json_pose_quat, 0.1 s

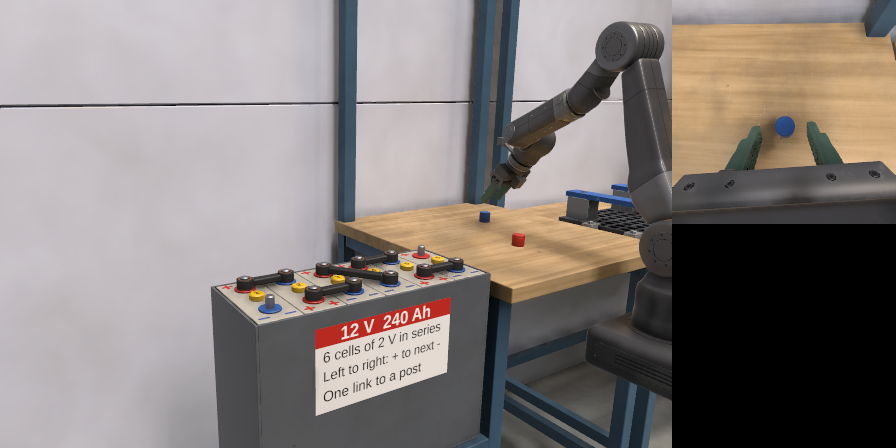R 653 -97 930, 60 6 -80, 10 -99 0, 54. Base. Camera -478 1168 1236, 82 -52 -23, -53 -85 0
{"arm": {"position": [0.653, -0.097, 0.930], "rotation": [0.015, -0.947, -0.048, -0.316], "gripper": 0.054}, "base": [0.000, 0.000, 0.000]}

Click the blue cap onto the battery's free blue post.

{"arm": {"position": [0.663, -0.096, 0.911]}}
